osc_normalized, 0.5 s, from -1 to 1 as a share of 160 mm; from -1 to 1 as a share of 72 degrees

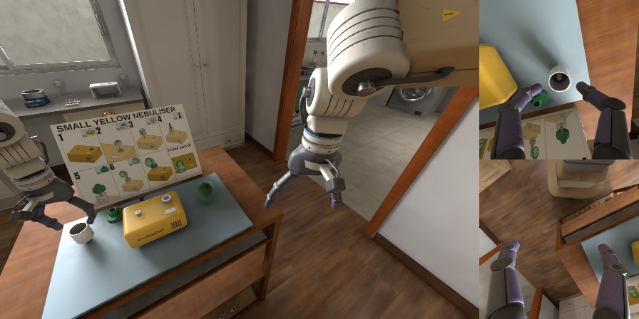R 387 -134 202, 0 0 -100, 0 100 0, 126, tips 0 -74 146, 0 74 147. L 414 448 90, 0 0 -100, -26 97 0, 56, tips 0 36 146, 0 -36 147. Base. Camera 117 2 511, 82 0 -58, 1 -100 0

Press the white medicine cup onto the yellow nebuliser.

[0.000, 0.000, 0.000, 0.000, 0.000, 0.000, -1.00, 0.000, 0.000, 0.000, 0.000, 0.000, 0.000, -0.006, 0.000, -0.123, -0.001, 0.008, 0.000, 0.11, 0.000, 0.000, 0.000, 0.000, 0.000, 0.000, 0.000, 0.000, 0.000]
